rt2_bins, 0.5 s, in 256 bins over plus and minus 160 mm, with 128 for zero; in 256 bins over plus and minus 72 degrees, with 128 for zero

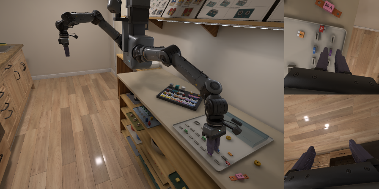R 566 -113 279, 0 0 -100, 0 100 0, 94. L 0 953 53, -1 24 -97, 100 4 0, 22. Base. Camera 510 1234 572, -38 -79 -47, -91 41 5

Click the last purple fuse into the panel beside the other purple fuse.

0 128 128 128 128 128 128 0 127 127 113 128 128 131 196 128 128 128
